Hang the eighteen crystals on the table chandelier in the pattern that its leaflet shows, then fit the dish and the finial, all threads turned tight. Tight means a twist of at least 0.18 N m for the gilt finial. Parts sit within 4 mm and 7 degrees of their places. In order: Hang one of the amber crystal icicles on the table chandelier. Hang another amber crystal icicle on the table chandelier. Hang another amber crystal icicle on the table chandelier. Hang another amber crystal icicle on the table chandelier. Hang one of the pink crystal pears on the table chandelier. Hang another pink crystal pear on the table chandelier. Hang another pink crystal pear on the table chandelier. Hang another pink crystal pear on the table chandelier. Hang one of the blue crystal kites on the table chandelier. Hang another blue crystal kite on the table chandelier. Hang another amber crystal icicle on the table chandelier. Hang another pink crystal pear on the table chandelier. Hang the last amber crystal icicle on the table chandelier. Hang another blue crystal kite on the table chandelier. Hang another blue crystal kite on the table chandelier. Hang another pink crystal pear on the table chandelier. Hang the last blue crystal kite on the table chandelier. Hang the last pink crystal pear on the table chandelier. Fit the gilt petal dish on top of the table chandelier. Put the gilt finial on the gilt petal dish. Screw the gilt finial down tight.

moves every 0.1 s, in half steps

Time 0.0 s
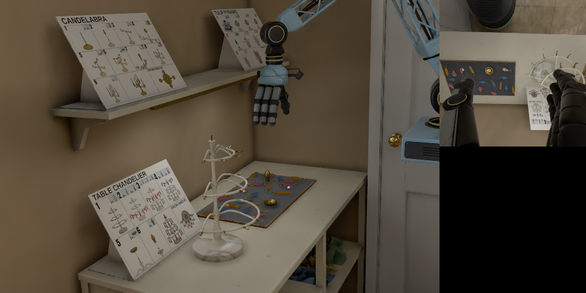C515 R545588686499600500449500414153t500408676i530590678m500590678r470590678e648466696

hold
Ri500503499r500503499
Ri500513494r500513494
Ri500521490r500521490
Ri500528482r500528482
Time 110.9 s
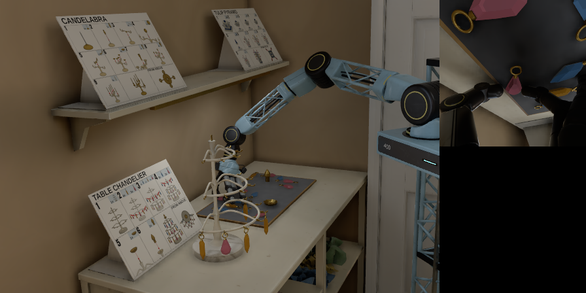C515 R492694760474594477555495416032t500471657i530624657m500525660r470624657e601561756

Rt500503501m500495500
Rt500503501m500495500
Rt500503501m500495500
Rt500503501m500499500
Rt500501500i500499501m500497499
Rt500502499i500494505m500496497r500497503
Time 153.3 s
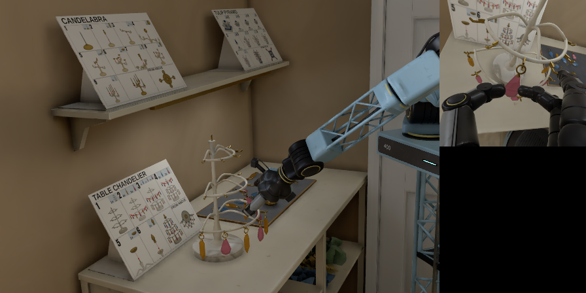C515 R518646617446567551551477583022t500475658i530596676m500519660r470595676e637530540

hold
hold
Rt500503498m500495498
Rt500499500m500499500
Rm500501500
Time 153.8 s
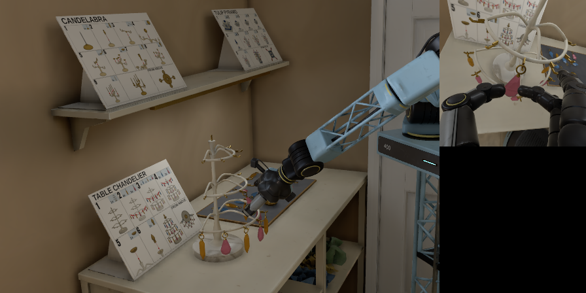C515 R518646617446567551551477583022t500474658i530596676m500519660r470595676e637530540

Rt500499500
Rt500499500m500502500
Rt500498500m500502500
Rt500495500i500502499m500505500r500502499
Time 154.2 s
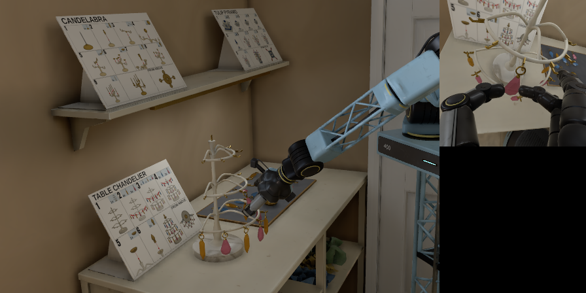C515 R517646617446567551551477583025t500473658i530596676m500521660r470595676e637530540

Rt500492500i500511494m500509500r500515492
Ri500523486m500510500r500517491
Rt500496500i500524485m500507500r500517490
Ri500517488r500515489
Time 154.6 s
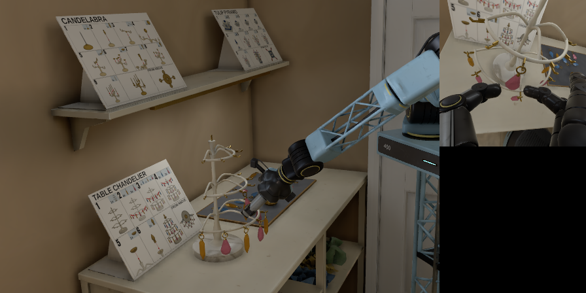C515 R517646617446567551550477583041t500466658i530618663m500531660r470612667e637529540

Ri500509493r500513490
Rr500510492
Ri500503497
Ri500501499r500503498
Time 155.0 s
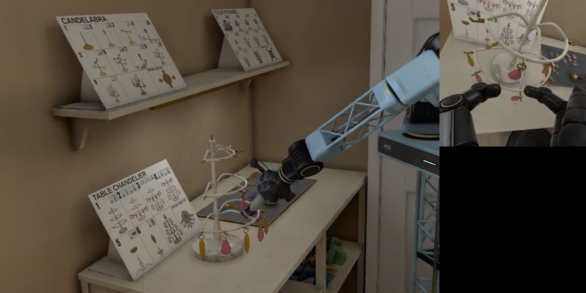C515 R517646617446567551550477583042t500466658i530623658m500531660r470623658e637529540

hold
Ri500503497
hold
hold
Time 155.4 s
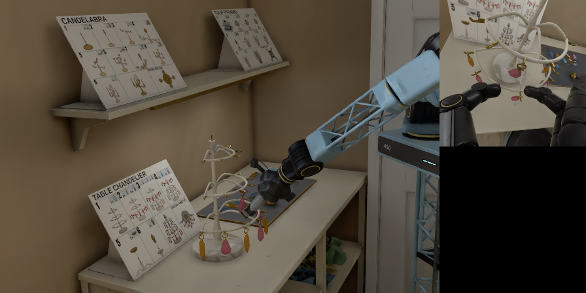C515 R517646617446567551550477583042t500466658i530622659m500531660r470625657e637529540

hold
hold
hold
hold
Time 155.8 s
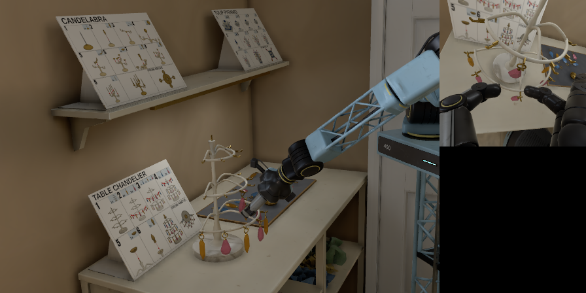C515 R517646617446567551550477583042t500466658i530622659m500531660r470625657e637529540

hold
hold
hold
hold
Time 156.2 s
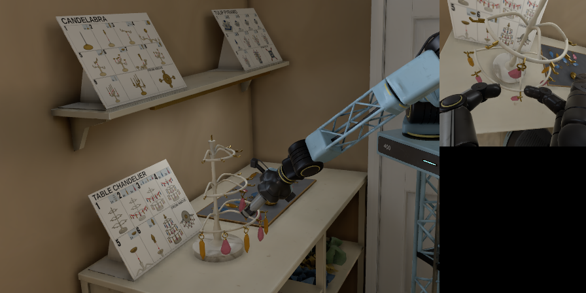C515 R517646617446567551550477583042t500466658i530622659m500531660r470625657e637529540

hold
hold
hold
hold
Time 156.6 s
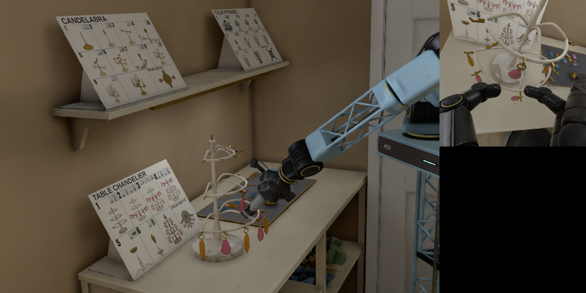C515 R517646617446567551550477583042t500466658i530622659m500531660r470625657e637529540

hold
hold
hold
hold
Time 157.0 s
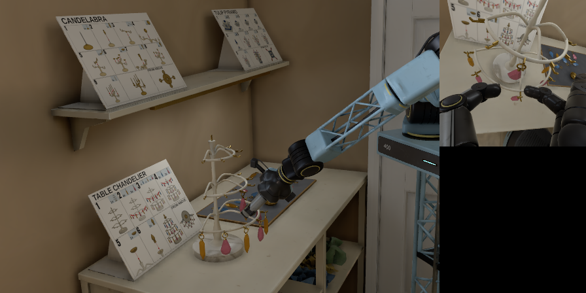C515 R517646617446567551550477583042t500466658i530622659m500531660r470625657e637529540

hold
hold
hold
hold
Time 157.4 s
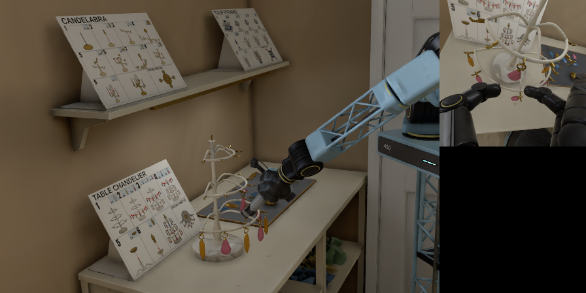C515 R517646617446567551550477583042t500466658i530622659m500531660r470625657e637529540

hold
hold
hold
hold
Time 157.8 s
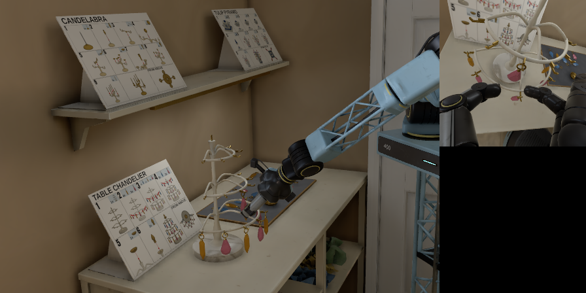C515 R517646617446567551550477583042t500466658i530622659m500531660r470625657e637529540

hold
hold
hold
hold
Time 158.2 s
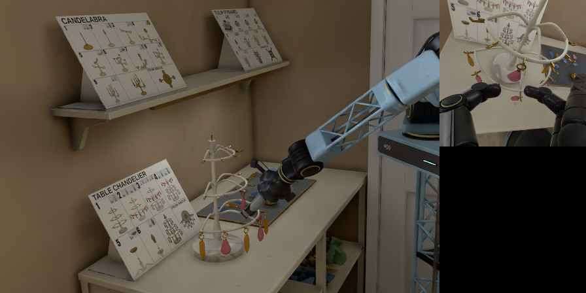C515 R517646617446567551550477583042t500466658i530622659m500531660r470625657e637529540

R505496497
R511490495
R524478494498496496500
R535472502495492491500
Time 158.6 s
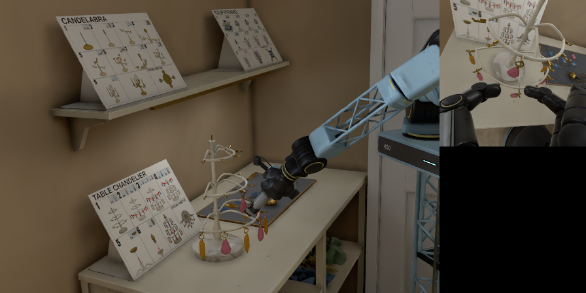C515 R521643616446568550549477584042t500466658i530622659m500531660r470624657e639527541

R542476526493490486500
R546484546491490482500
R545492562490490480500e449388593
R543496570490490480500e440394607
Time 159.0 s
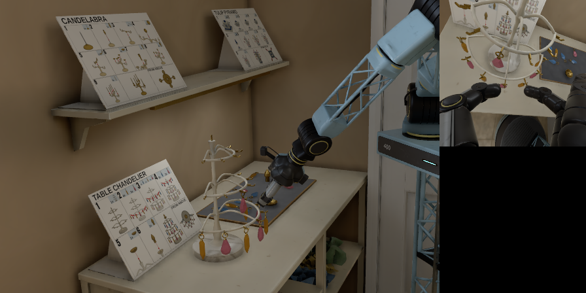C515 R530640626451577542539477589042t500466658i530622659m500531660r470624657e634506555

R541498576490490480500e432400618
R533500573490492480500
R525500568491494482500
R519502564493494486500
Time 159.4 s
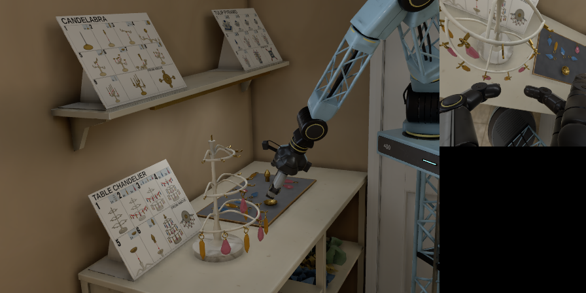C515 R537641640459585534531477592042t500466658i530622659m500531660r470624657e621488578

R518504562495496485500
R516504562493496486500
R511506557494496488500
R508506556495496489500
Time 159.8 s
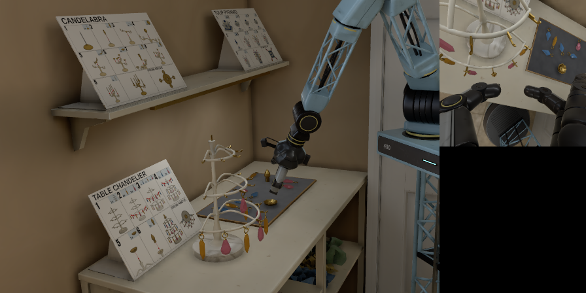C515 R540642653466589530526478594042t500466658i530622659m500531660r470624657e612480598

R507508555495496489500
R503508555494496488500
R501508555494496488500i500504496
R500510554495496489500
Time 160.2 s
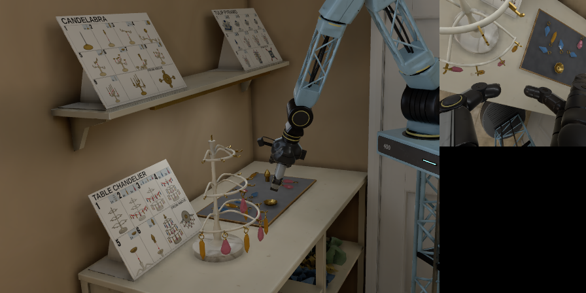C515 R541644664472592526521480596042t500466658i530622659m500531660r470624657e604477615

R499510552495498489500
R494512555495498489500
R491514556495496489500e470506569
R489514557495496489500e468510565
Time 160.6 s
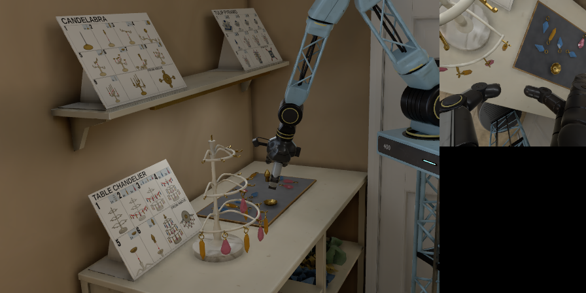C515 R540647675478595523518481597042t500466658i530622659m500531660r470624657e598477630

R486516561494496488500e465514567
R477522574495496485500e456522572
R469530585494494483500e447534567
R459536591494494483500e437546570
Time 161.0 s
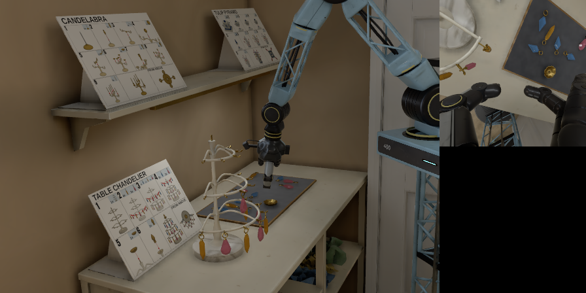C515 R535652691488598518512483598042t500466658i530622659m500531660r470624657e589482643

R447542594491494482500e430558574
R439548596493494481500e425572574
R431552593493494481500e424582568
R426554585493492481500
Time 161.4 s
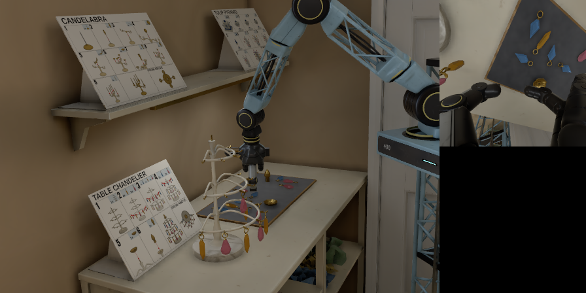C515 R522662710502599513506487599042t500466658i530622659m500531660r470624657e574496657

R421556578494492483500
R420560572496492484500
R418562564496492484500
R420562554496492484500e445616555
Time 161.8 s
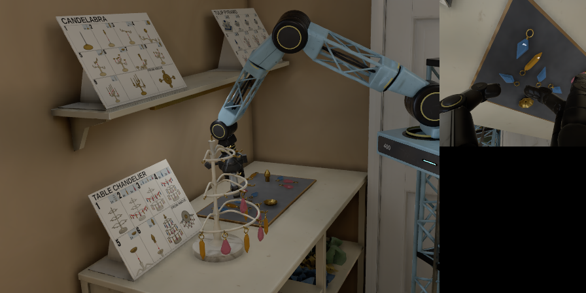C515 R506674724514599509499491600042t500466658i530622659m500531660r470624657e559518668

R423564551496492484500e454618559
R436556542498492487500e465604549
R451542527498494492500
R468526512498496496500
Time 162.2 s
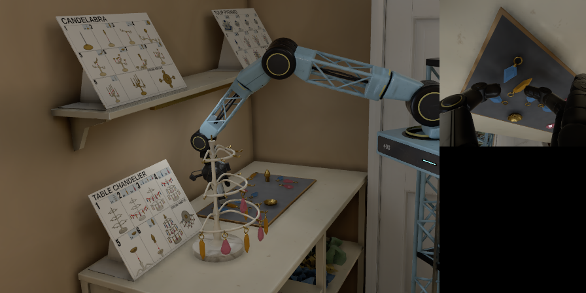C515 R494685731523597508493493600042t500466658i530622659m500531660r470624657e551540678

R482514509
R491508505500498500500
hold
hold
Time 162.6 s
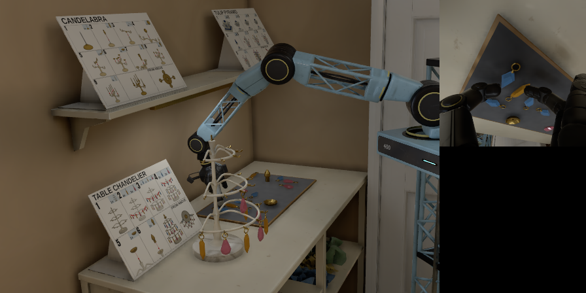C515 R492686732524597508492494599042t500466658i530622659m500531660r470624657e550544679

hold
R500506496t500501500m500499500
R500514491
R499522489
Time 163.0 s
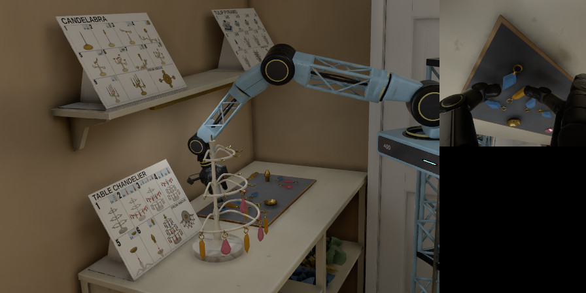C515 R492688731524597508492494599041t500467658i530622659m500531660r470624657e550545679

R500524491503500501500
R500524496
R499522498
R500516500
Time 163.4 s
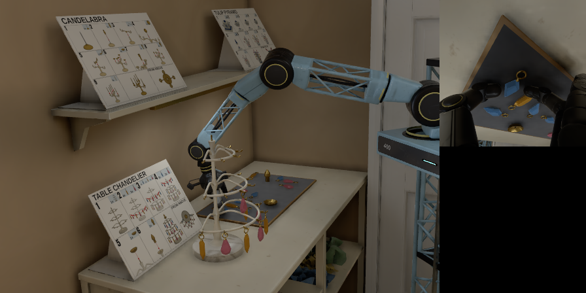C515 R492693730523597509492492599041t500467658i530622659m500531660r470624657e549548678

R500512500
hold
Rt500500501
hold
hold
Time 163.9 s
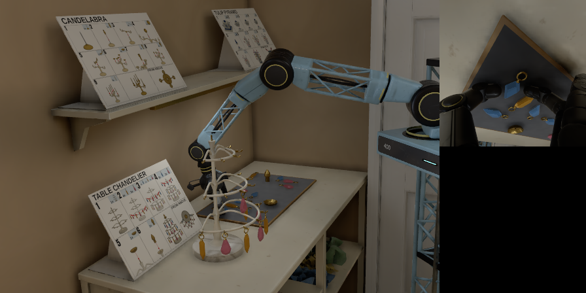C515 R492693730523597509492493599040t500467657i530622659m500531660r470624657e549549678

Rt500503501i500503498m500496500
Rt500505501m500495500
Rm500495500
Rm500495500
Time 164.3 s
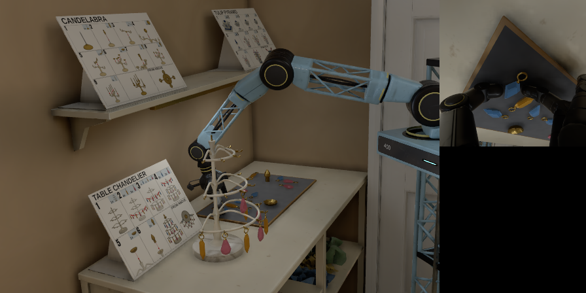C515 R492693730523597509492493599032t500471657i530624657m500526660r470624657e549549678

Rt500503501m500495500
Rm500495500
Rt500503501m500495500
Rt500503501m500495500
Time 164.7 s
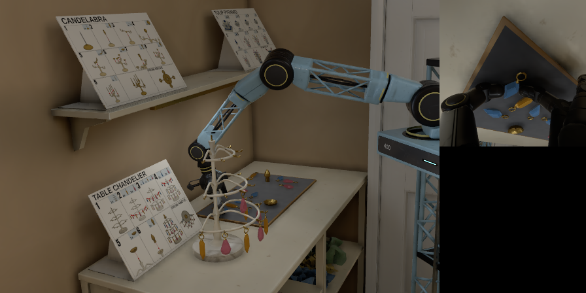C515 R492693730523597509492493599024t500473658i530625657m500520660r470624657e549549678

Rt500504500m500495500
Rt500499500m500499500
Rt500501499i500498502m500496498r500499501
Rt500502499i500494505m500495497r500496503
Rt500503499i500493506r500495504
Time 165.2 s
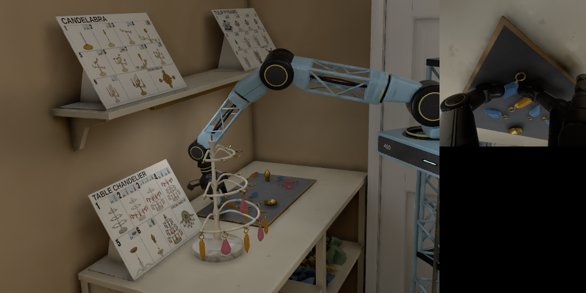C515 R492693730523597509492493599022t500473657i530621660m500518660r470622660e549549678

Ri500492506m500495498r500495504
Ri500492506r500493505
Rt500503500i500493505r500492506
hold
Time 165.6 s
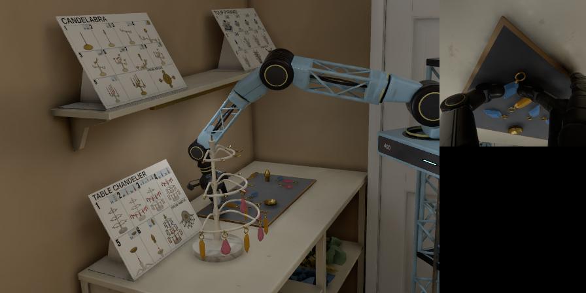C515 R492693730523597509492492599021t500473657i530615664m500518659r470614665e549549678

hold
R502496499r500497502
R502486499
R505468497498498501500
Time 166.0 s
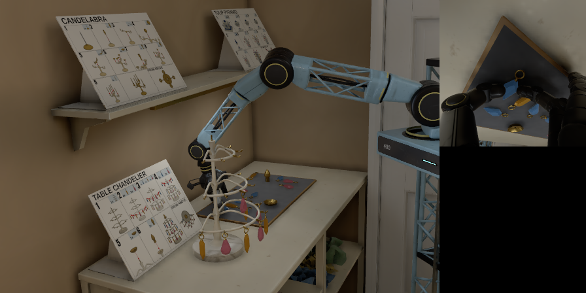C515 R492692730523597509492492599020t500474657i530612667m500517659r470611668e549548677

R510454493499498503500t500504499i500495503m500495499r500497502
R528446479500496509500i500493504m500496499r500494504
R546450463501494515500i500493504r500494504
R563448448503494519500i500495503r500495503e543382456
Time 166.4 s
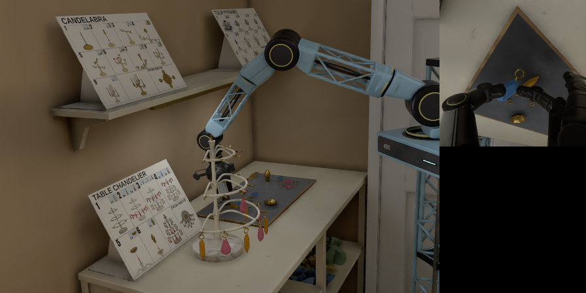C515 R498682725515598510489491599019t500475658i530605671m500517660r470606671e553533674

R572446439503498519500t500504498i500495503m500494497r500496502e547384442
R576442430503500519500i500494503m500493497r500496502e555384445
R578438424501502520500t500503499i500494503m500496498r500495502e566386453
R579436417501504520500i500498501r500497501e571390455
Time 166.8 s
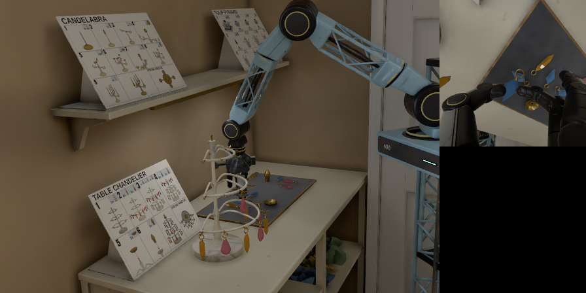C515 R514670710500599512491488599019t500475658i530599674m500517660r470600673e565508664

R577438414503508519500r500499500e575398453
R573438409503510519500i500502499e577406448
R570438408503510519500m500495498r500502499e578418438
R561440413504512516500m500496498e575430431
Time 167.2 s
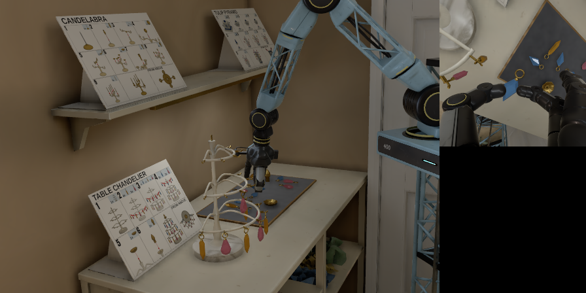C515 R528657692486598515499485599019t500475658i530601673m500517660r470601673e581489653

R552448417505512513500m500495498r500501500
R541456425504512512500t500504498i500498501m500494497r500498501
R531464437503512510500t500505498i500496502m500493497r500496502
R523468448504510507500t500506497m500492496r500495503
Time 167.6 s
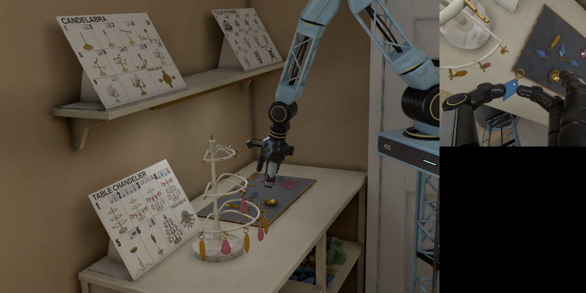C515 R536648677479596519509483598019t500475658i530599674m500517660r470599674e594479639

R518472452503510505500i500496502m500491496r500496502
R516474452503510505500r500497502
R515476454504510507500i500498501
R512478458504508507500i500498501r500498501
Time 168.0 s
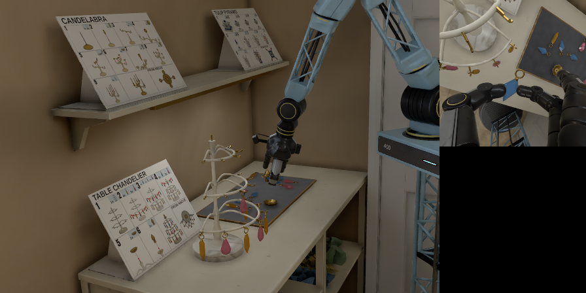C515 R539642668475594522517482597018t500475658i530596676m500517660r470596676e602475625

R510480459503508505500
R510480461503510505500
R507480461504510504500
R505482462505510504500
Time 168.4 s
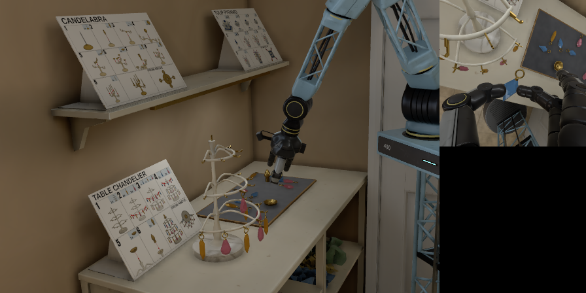C515 R541638660473593526524481595018t500475658i530595676m500517660r470594677e610475612

R502482461505510504500
R503484462505512504500
R502482461504512504500
R499482458505512504500
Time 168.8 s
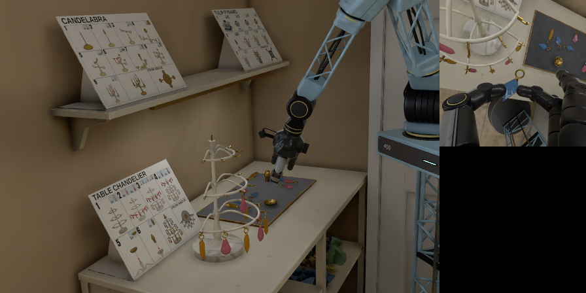C515 R541634652473591530532479592018t500475658i530595676m500517660r470594677e618478597

R495482455505512506500
R493482454505514506500
R492482453505516504500
R488482450505518504500
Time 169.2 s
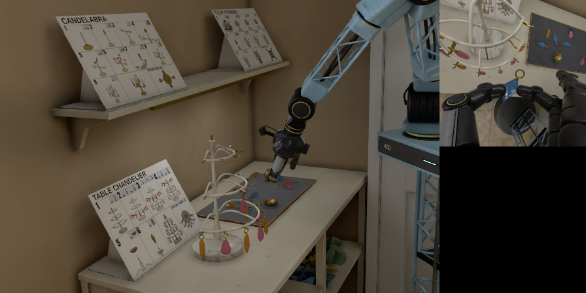C515 R540630642473590535543478588018t500475658i530595676m500517660r470594677e628484580

R480482443507520505500
R472480431508524507500
R465480426508528507500
R457484430507530505500
